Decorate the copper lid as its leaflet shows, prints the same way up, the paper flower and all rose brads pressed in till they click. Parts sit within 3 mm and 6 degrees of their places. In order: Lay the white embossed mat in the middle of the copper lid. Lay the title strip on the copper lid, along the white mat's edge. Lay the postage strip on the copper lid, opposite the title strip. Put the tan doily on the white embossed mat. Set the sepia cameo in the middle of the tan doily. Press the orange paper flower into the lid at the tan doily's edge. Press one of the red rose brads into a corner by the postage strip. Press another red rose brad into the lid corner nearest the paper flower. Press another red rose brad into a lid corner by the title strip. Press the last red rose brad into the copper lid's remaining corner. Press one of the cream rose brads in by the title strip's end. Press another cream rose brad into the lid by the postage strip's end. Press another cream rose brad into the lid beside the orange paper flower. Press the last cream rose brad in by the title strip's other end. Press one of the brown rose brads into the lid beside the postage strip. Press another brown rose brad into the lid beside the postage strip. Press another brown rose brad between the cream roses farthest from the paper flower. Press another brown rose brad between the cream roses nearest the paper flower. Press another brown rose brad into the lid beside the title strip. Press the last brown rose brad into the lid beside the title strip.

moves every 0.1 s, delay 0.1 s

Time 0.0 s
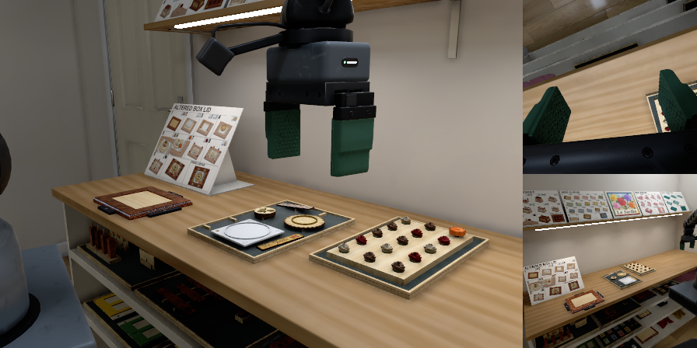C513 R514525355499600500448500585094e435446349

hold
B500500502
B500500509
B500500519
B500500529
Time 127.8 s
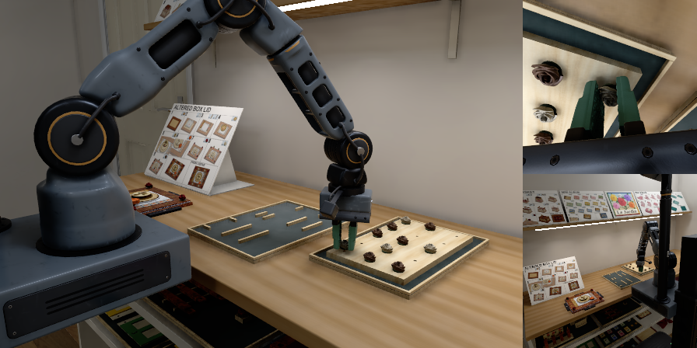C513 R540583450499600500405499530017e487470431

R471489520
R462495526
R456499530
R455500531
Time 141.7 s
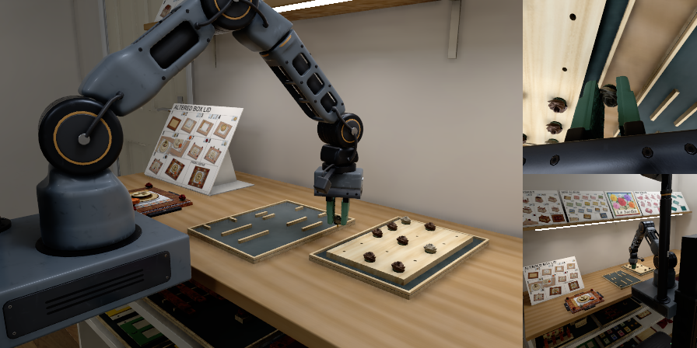C513 R536580471500600499405500530017e484471440

R460500535
R460499536
R459499536
R459500536
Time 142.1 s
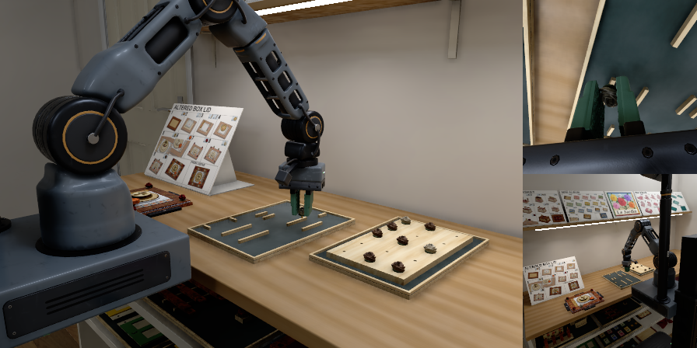C513 R516580488500600499405500530017e475468448

R460500535
R460500536
R459500536
R459500535
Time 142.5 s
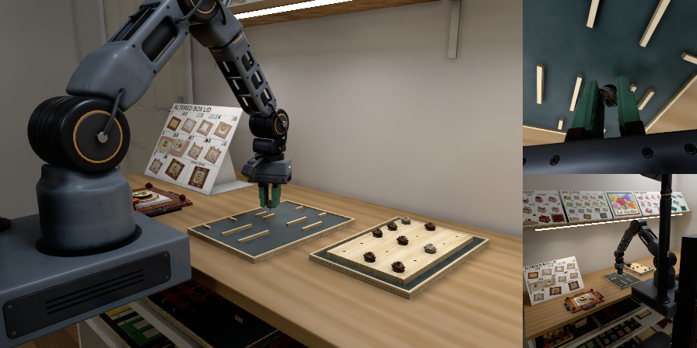C513 R501580501500600499405500530017e466468455

R460500535
R460500536
R460500536
R460499536
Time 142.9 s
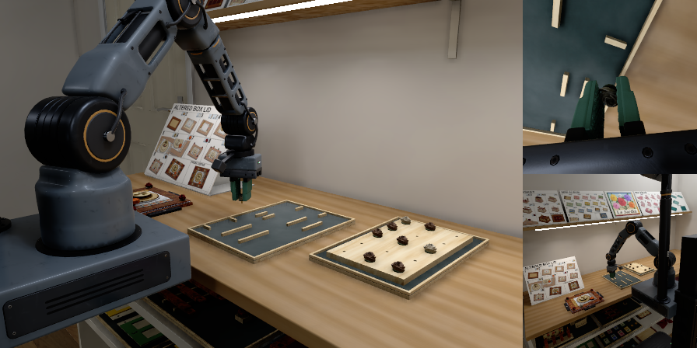C513 R481580518500600499405500530017e457469463

R460500535
R459500535
R460500536
R460501536
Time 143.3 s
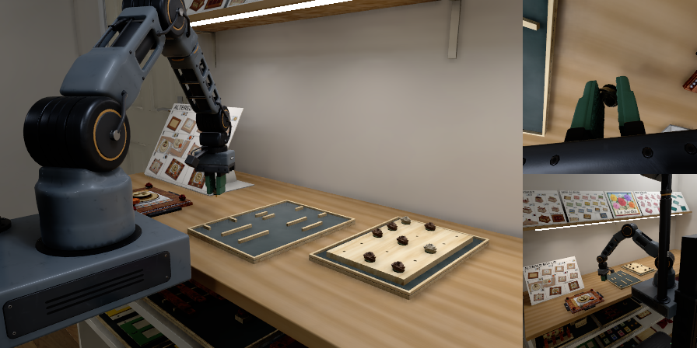C513 R466580531500600499405501530017e449474470

R460502535
R460501535
R460502536
R461503535
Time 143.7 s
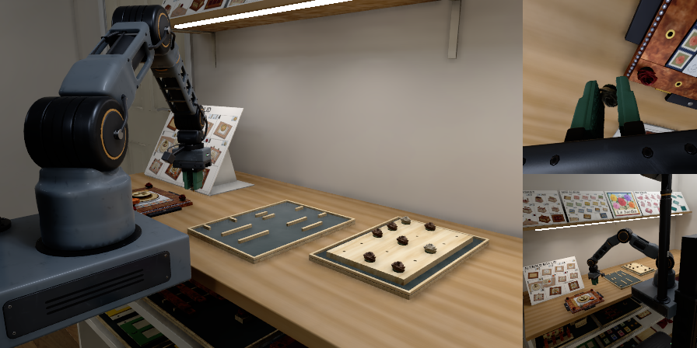C513 R448581546500600499405501530017e440482478

R465504531
R471505525
R481508516
R490511509
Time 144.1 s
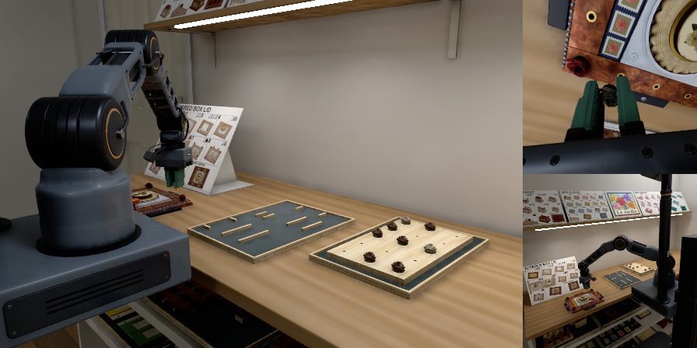C513 R435583557500600499405501530017e434492483

hold
R500502500
hold
hold
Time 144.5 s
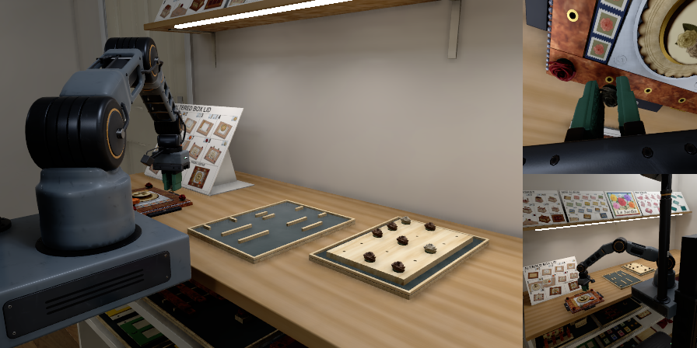C513 R434585558500600499405500530017e434494484

R500504500
R500508500
R500508500
R501507500
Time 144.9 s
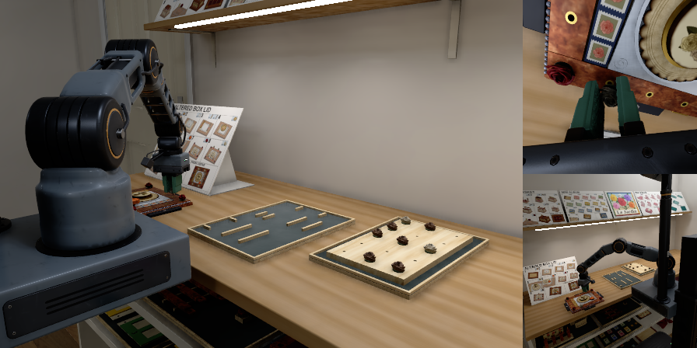C513 R434588558500600499405500530017e434495484

R501508500
R500509500
R500506500
hold
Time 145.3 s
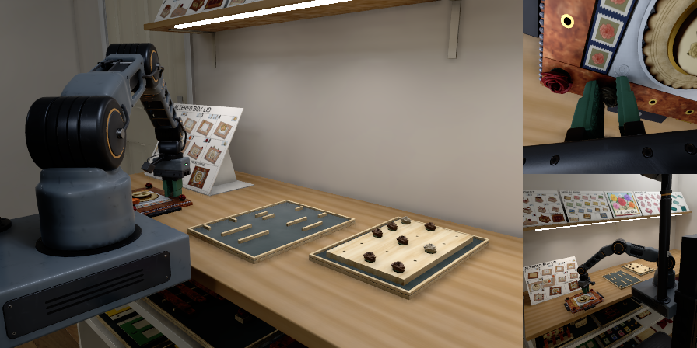C513 R435590558500600500405500530017e434497485

hold
R500504500500500500490
hold
hold
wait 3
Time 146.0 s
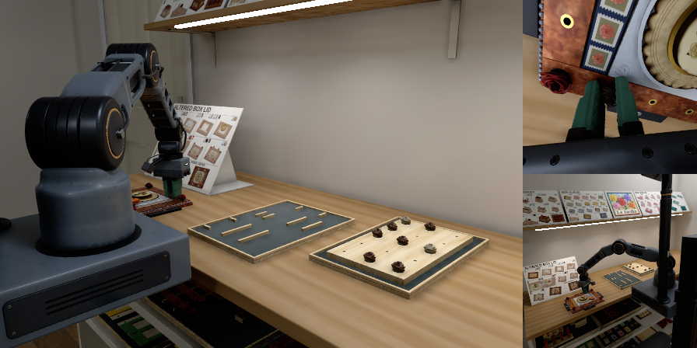C513 R435590558500600500405500530015e434497485

R500508499
R500512499
hold
R500511500
hold
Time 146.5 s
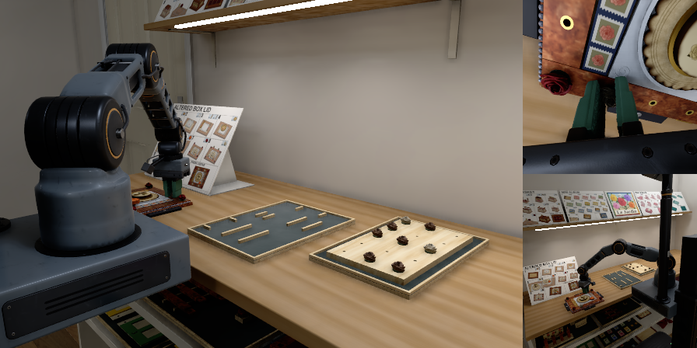C513 R435590558500600500405500530015e434497485

hold
R500506500
R500502500499500500515
R500501500
hold
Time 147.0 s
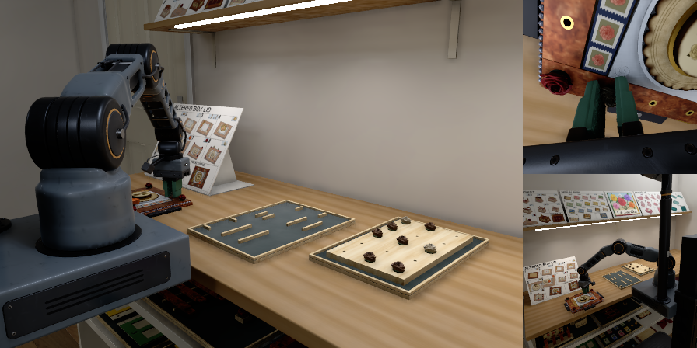C513 R435591558500600499405501530020e434497485

R500500500
hold
hold
R500498500
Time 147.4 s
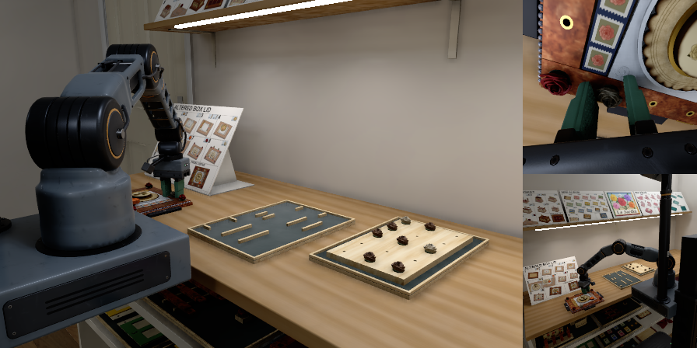C513 R434591558500600499405501530030e434497485

R500490500
R502482498
R511481491
R522486483500501500500
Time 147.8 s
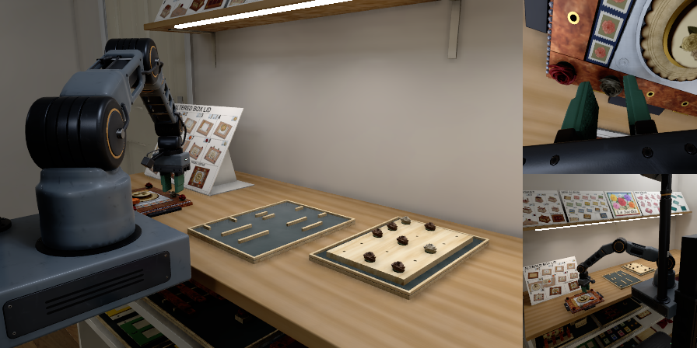C513 R436585556500600499405501530030e434492483

R533492475500503500500
R539497469500503500500
R542500467500503500500
R543500467500503500500
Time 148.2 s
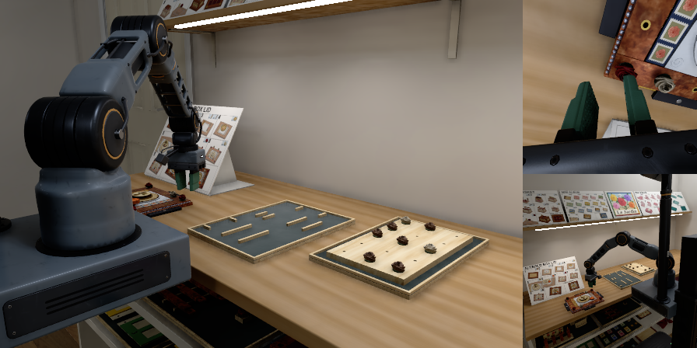C513 R452583544500600500406500534030e442482477

R543500467499503500500
R542500467499503500500
R542500467500503500500
R542500467500503500500
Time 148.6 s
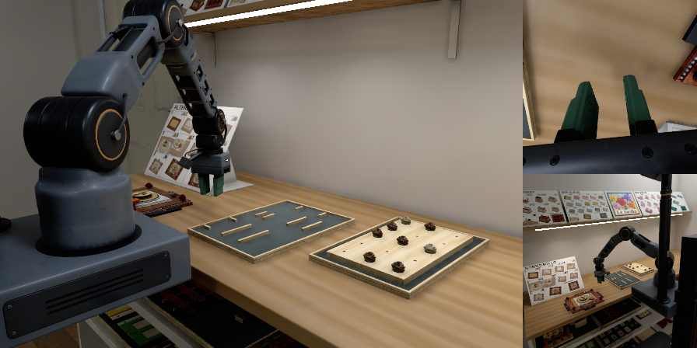C513 R471583530499600500408500538030e452475470

R543500467500503500500
R542500467499503499500
R542500467499503499500
R542500467500503500500
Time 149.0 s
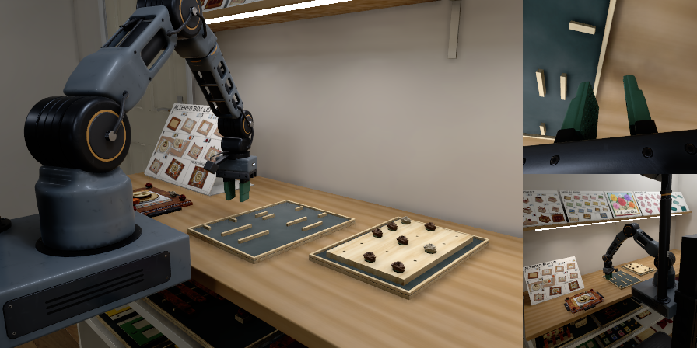C513 R489583516500600499409500542030e461472464

R543500467500503500500
R542499467
R542500467500503499500
R542500467500503500500
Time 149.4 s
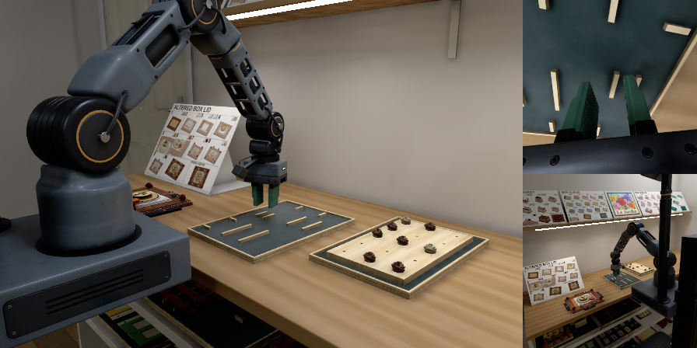C513 R510582500499600500411499546030e470471456

R543500467499503500500
R543500467499503500500
R542500467500503499500
R542500467500503499500
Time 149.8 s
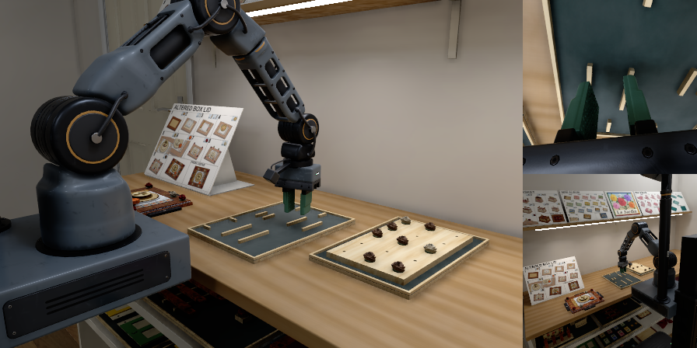C513 R526582488499600500413499550030e479473449

R543500467500503500500
R543500467500503500500
R542500467500503499500
R541500467499503499500
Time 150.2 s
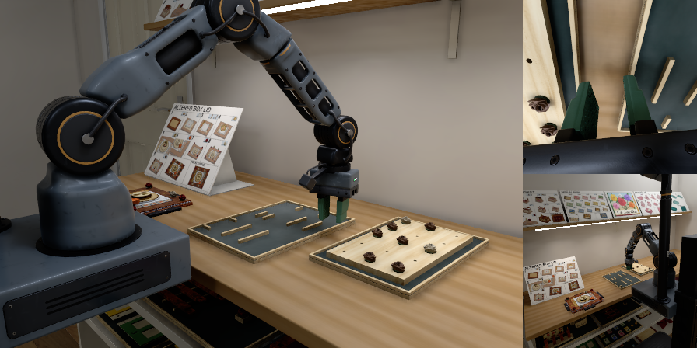C513 R544582474499600500416499553030e488478442

R542500468499503500500
R543500468500503500500
R543500467500503500500
R542500467500503499500
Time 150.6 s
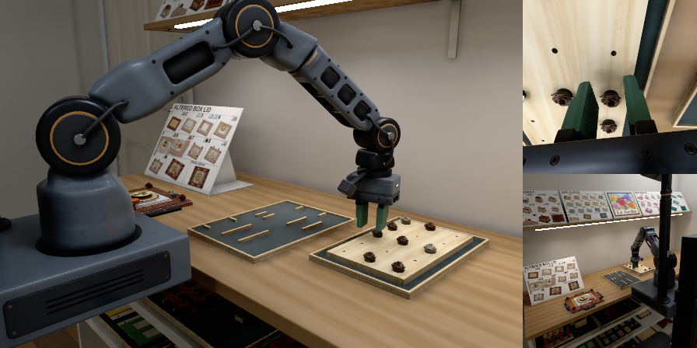C513 R565582459499600500418499558030e497486435

R540500468500503499500
R538500471
R531500476500502500500
R523501482
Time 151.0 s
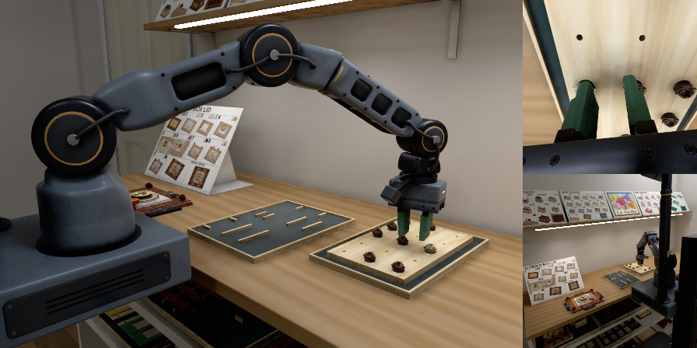C513 R579582448499600500420499560030e505498429

R512500490499501499500
R504500497
hold
hold
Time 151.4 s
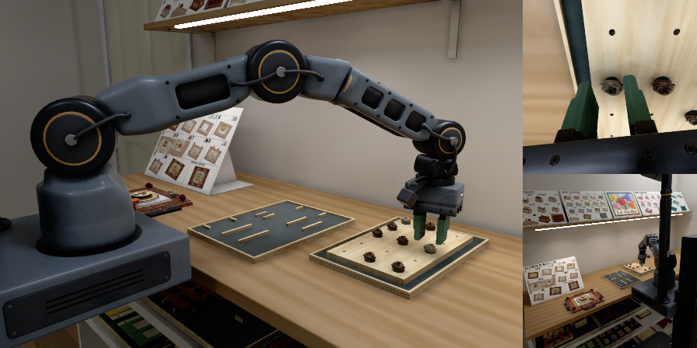C513 R582583446499600499421500561030e506501428

R500509500
R500516501
R500517501
R501511500
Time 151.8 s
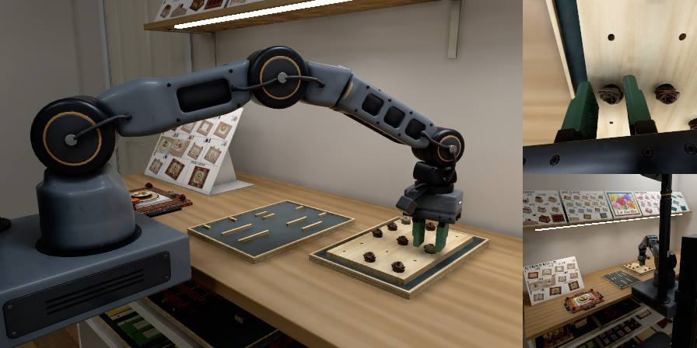C513 R582588446499600499421500561030e507504428

hold
R500501500
R500500500501500500484
hold
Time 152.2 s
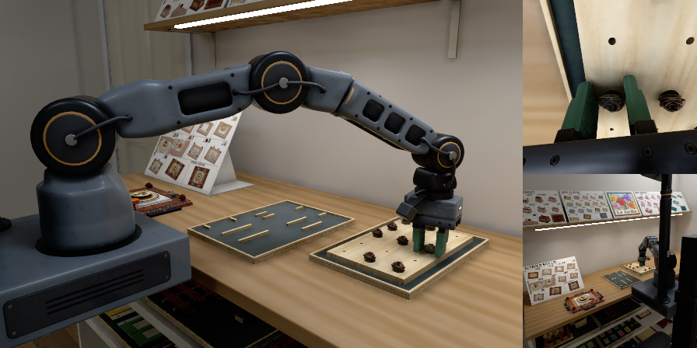C513 R582589446499600500420500561030e507505428

hold
hold
hold
hold
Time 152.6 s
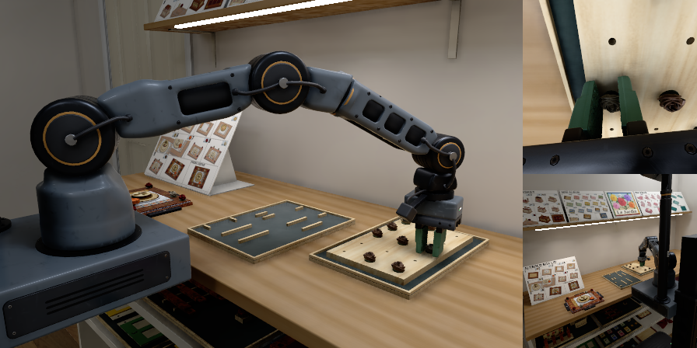C513 R582589446499600500421499561018e507505428

R500498500
R499489500
R497479501500500500496
R487479507
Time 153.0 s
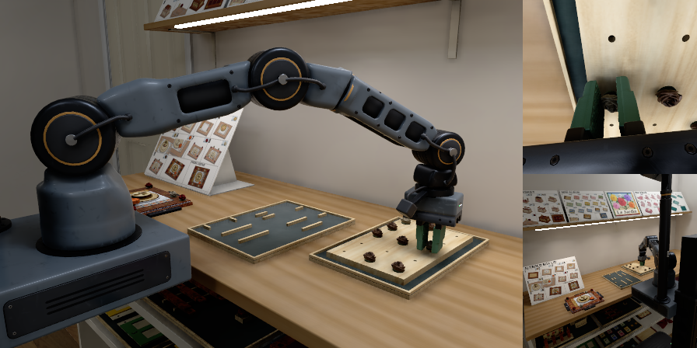C513 R581583446500600500421499561017e506502428

R474485513
R462492519
R454497523
R451500524
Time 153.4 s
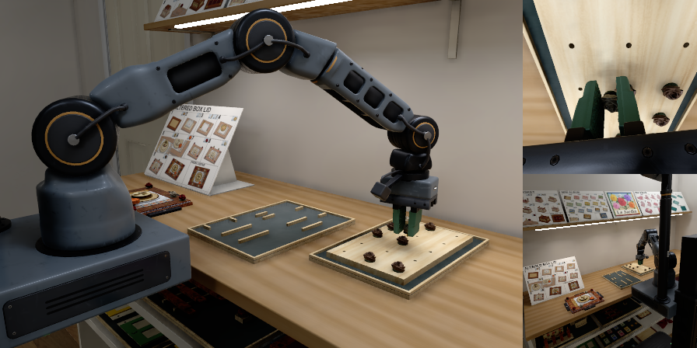C513 R564581454500600500421500561017e498486431

R450500524
R450499524
R450499525
R450500525
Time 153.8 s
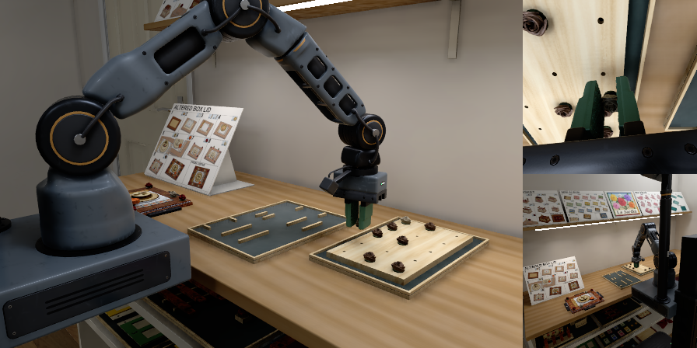C513 R542580465500600500421500561017e488474436

R450500525
R451500524
R451500524
R451500525
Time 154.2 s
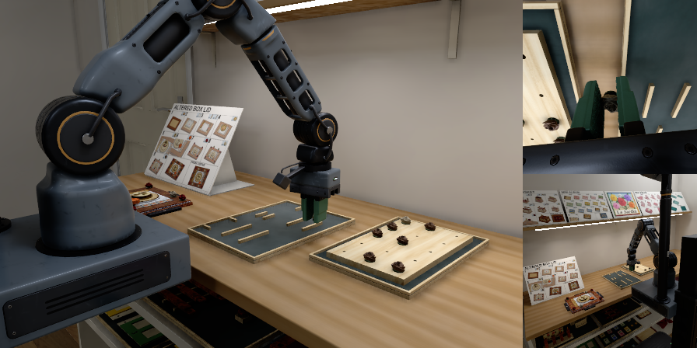C513 R523580473500600500421500561017e477466442

R450500525
R451500524
R451499524
R451499525
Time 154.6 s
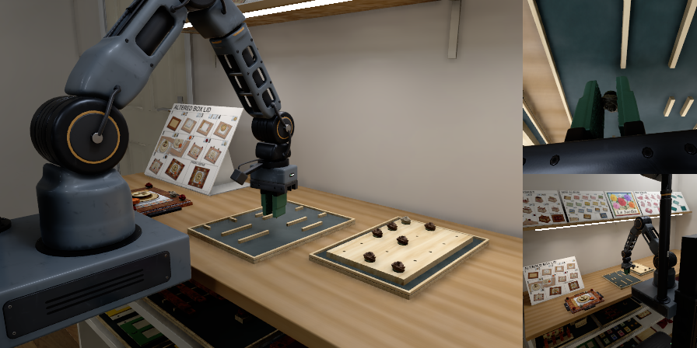C513 R502580483500600500421500561017e467462447

R451500525
R450500525
R450500525500500501500
R451500525
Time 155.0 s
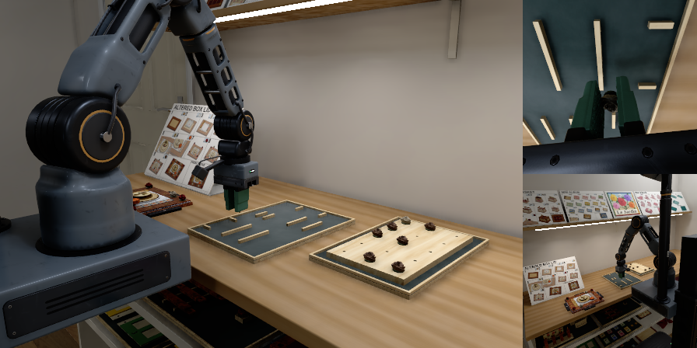C513 R480580493500600499421501561017e456460452

R451500525
R450500525
R451500525
R451500526
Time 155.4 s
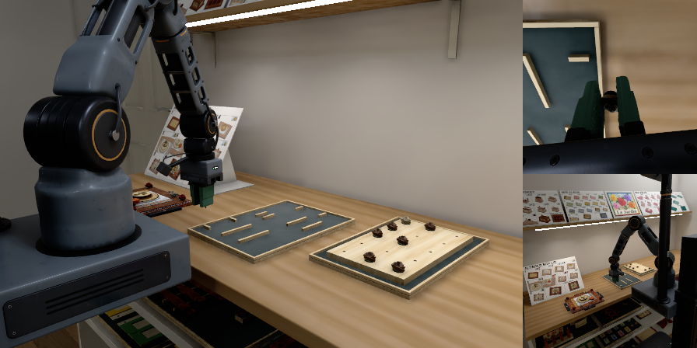C513 R456580505500600499421501561017e446461457

R450500526
R450501526
R451501526
R451501526
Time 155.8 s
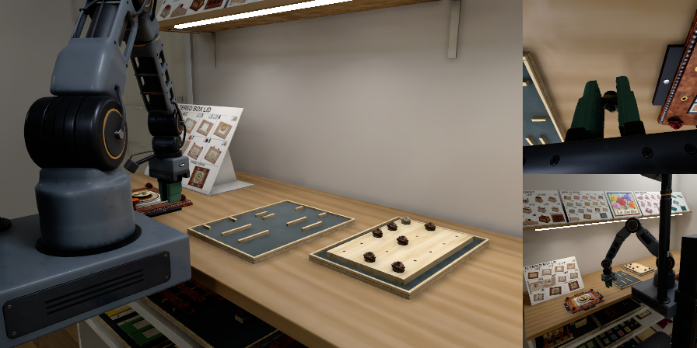C513 R435580515500600499421501561017e435463462

R450502525
R450502526
R452502525
R457503522
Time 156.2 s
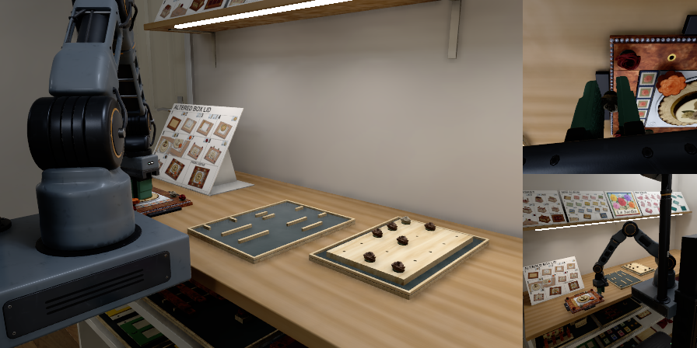C513 R416581524501600499421501561017e425469467

R464505518
R476509513
R488511507
R495507503
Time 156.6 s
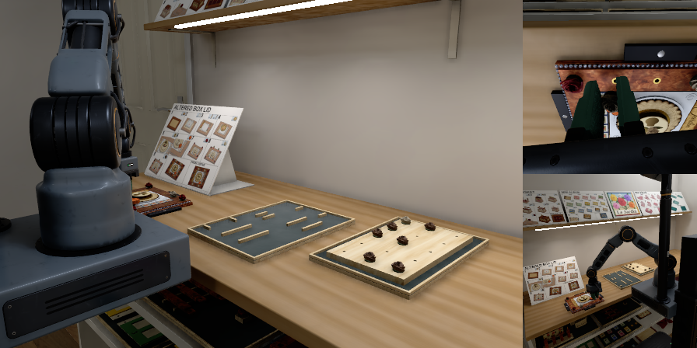C513 R405585529500600499421501561017e419475471

R499502501
hold
hold
hold
R500504500
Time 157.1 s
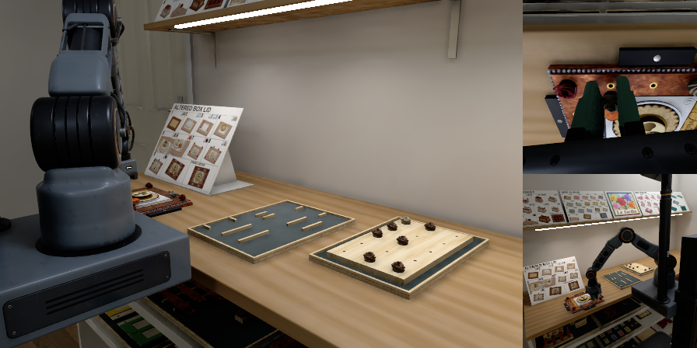C513 R405585530500600499421500561017e419475472

R500508500
R500508500
R500505500
R500507500
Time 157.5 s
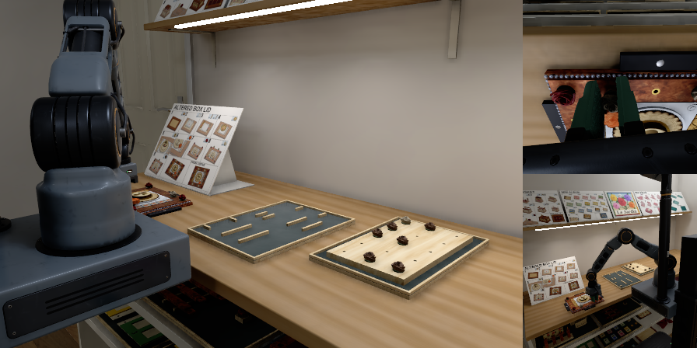C513 R405588530500600499421501561017e418477473

R501510500
R501507499
hold
R500503500500500500490
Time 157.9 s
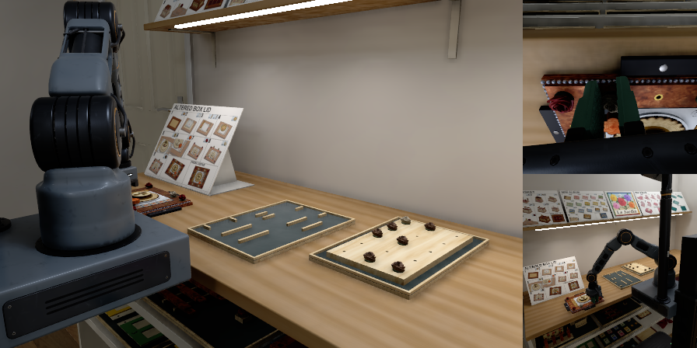C513 R405590530500600500421500561017e418478474

hold
hold
R500503500499500500500
hold
R500503500500500500492
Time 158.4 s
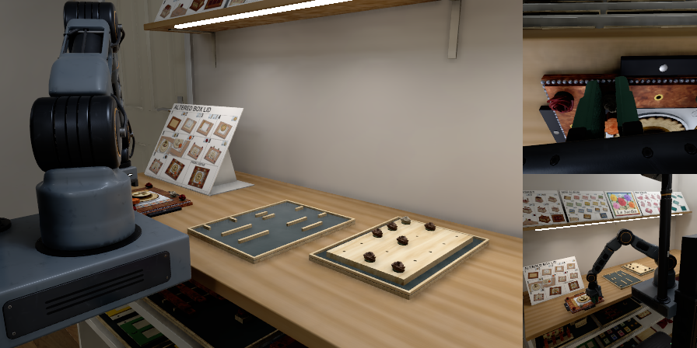C513 R405590530500600499421501561015e418478474

hold
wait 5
R500507500
R500510500
R500511500
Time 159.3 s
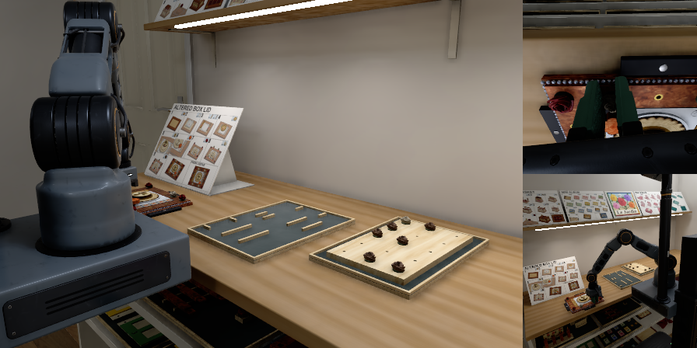C513 R405590530500600500421500561015e418478474

hold
hold
R500512500
R500513500
R501514500
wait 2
R500507500
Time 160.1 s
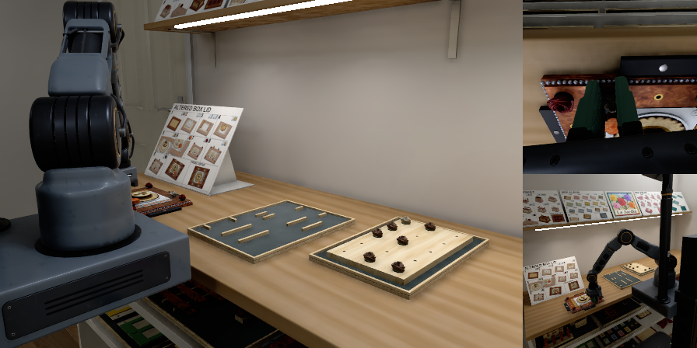C513 R405590530501600501421500561015e418478474

R500502500498500500515
R500501500
hold
hold
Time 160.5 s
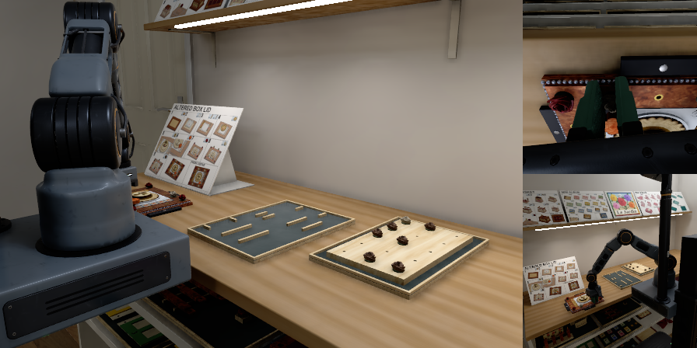C513 R405590530501600499421501561017e418478474

hold
hold
R500498499
R500490499
